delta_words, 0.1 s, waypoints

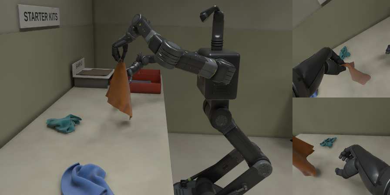R -123 411 1656, -2 71 -71, -100 0 2, 36, tips 15 21 124, 21 72 125, 4 72 125, -13 73 122, -27 74 109. L -129 219 1398, 0 99 17, 100 0 -2, 0, tips 16 -37 126, 22 -50 126, 4 -53 127, -12 -47 122, -28 -49 109. Base. Camera 602, 1 29 96, 100 -4 0

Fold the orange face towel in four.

R up 1 open 1t500500500i500500501m500500500r500500499l500500500 L down 1 tipaway 0t502472489i498515494m501509496r500500500l500500500 B500500500
